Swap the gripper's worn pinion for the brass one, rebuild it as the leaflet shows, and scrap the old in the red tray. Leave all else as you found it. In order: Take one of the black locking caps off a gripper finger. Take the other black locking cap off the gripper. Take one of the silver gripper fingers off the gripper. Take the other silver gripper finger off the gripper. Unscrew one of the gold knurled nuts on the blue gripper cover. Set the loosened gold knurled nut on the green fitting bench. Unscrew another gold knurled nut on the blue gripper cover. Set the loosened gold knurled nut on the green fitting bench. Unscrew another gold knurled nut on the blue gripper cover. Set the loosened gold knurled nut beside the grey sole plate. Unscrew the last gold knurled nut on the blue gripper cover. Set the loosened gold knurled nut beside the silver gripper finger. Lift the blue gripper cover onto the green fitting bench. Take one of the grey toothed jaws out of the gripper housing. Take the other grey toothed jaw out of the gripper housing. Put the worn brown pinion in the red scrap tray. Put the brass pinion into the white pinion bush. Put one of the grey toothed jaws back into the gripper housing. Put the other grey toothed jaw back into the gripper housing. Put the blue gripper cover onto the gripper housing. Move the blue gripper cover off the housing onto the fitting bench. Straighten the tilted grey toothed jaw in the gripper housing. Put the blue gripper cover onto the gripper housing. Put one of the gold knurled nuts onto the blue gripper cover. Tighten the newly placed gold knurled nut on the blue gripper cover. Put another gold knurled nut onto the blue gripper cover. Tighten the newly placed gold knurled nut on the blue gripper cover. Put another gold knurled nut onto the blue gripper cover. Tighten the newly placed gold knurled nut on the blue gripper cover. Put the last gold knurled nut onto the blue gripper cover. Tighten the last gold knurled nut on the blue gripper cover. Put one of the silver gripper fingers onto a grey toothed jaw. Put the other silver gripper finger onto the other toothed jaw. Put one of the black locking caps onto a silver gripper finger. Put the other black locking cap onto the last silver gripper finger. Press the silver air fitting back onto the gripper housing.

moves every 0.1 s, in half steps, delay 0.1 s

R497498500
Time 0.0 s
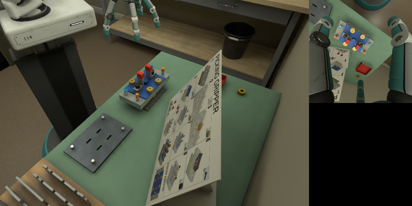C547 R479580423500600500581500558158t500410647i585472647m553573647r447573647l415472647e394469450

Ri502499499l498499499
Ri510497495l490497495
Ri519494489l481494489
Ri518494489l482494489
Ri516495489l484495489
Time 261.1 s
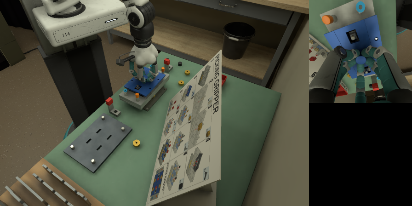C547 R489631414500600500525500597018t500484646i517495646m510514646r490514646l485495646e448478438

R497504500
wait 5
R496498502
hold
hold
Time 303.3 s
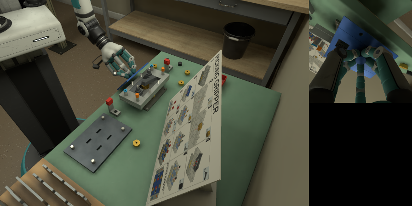C547 R472638431564562455570476567018t500484646i516495646m511514646r490514646l485495646e417499452

Rt500520488i473510480m483478481r517477481l527509481
Rt500522486i470510477m481476478r519474478l529510478
hold
R499496499l529509478
R499490499501500501500
R498482496504500504500
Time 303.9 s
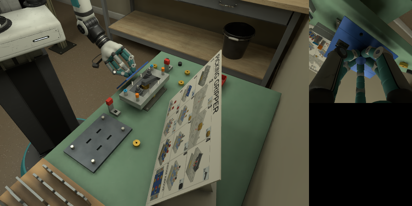C547 R472637431564562455570476567017t500485646i515495646m510514646r490514646l485495646e416498452

R500470494506500508500
R500460492507498513500
R498454484510500518500
R496452477515500522500
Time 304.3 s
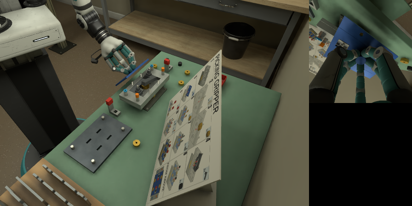C547 R472633430561567458571477567017t500485646i515495646m510514646r490514646l485495646e411490447

R496458469516500524500
R496466463516500524500
R498474465513500521500
R496480466513500518500
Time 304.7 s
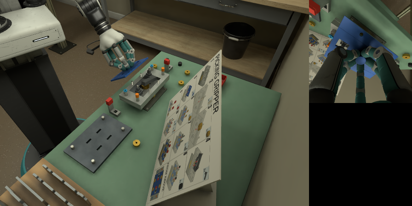C547 R471624425549580466574482565017t500485646i515495646m510514646r490514646l485495646e399480435

R496484475512498514500
R498490490
R497500506496500499500
R498508520490502490500
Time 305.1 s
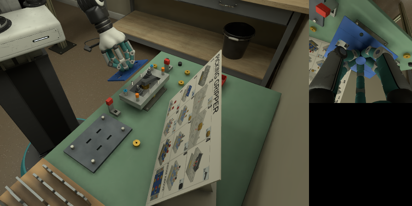C547 R471621419539589474576485564017t500485646i515495646m510514646r490514646l485495646e395477430

R498514528488500483500
R499508521491500486500
R499500504498500496500
R497492486506500505500
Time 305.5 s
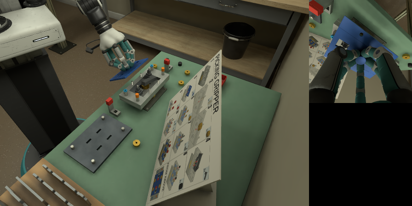C547 R471623423546583468575484564017t500485646i515495646m510514646r490514646l485495646e399479434

R493486472510500512500
R495482468510498515500t500521487i471510478m481476478r520475478l529510478
R496482469510498515500
R498484470509500514500
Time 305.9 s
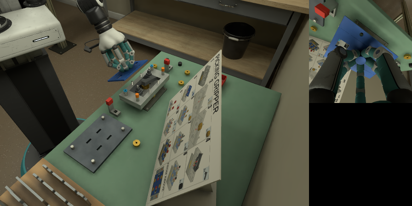C547 R471621418539588473576486564017t500485646i515495646m510514646r490514646l485495646e395477430

R498486470509500514500
R495486470509500514500
R495486465509498514500
R493488458510498515500
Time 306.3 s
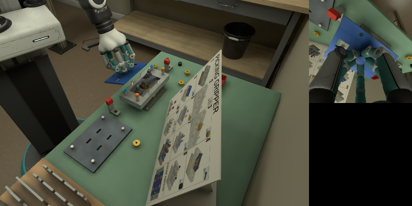C547 R470619413530593479577489563017t500485646i515495646m510514646r490514646l485495646e393476425

R493488455510500515500
R493488449512500517500
R494490431512498517500
R493494417512498517500
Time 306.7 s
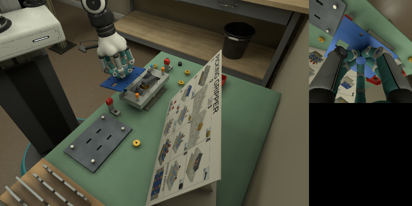C547 R469616402517598488578494562017t500485646i515495646m510514646r490514646l485495646e394477420

R493498417510498512500
R492502418507500510500
R493506411505500510500
R497510401505500510500
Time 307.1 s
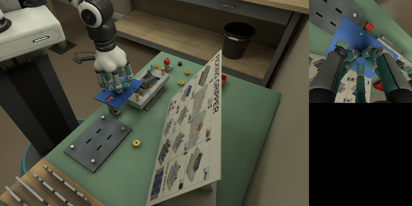C547 R468617383507600496578497563017t500485646i515495646m510514646r490514646l485495646e397480410

R500514395504500507500
R501516394503500506500
R504518394
R507520399
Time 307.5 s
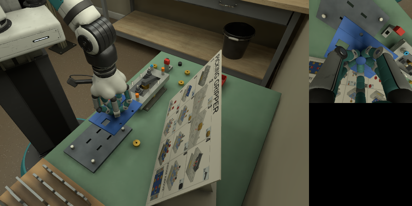C547 R468620364501600500578499563017t500485646i515495646m510514646r490514646l485495646e403487398

R507520411
R504512443
R495492520
R491480560
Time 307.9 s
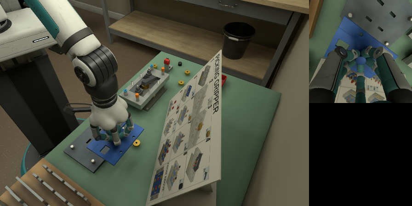C547 R470625342500600500578500563017t500485646i515495646m510514646r490514646l485495646e407495387

R497496506
R505522433
R508542404i471511477m480476477l529510478
R509550415
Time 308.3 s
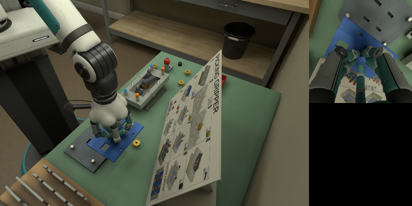C547 R470626342500600499578500563017t500485646i515495646m510514646r490514646l485495646e408496387

R504558440
R502558463
R501546482
R500530494
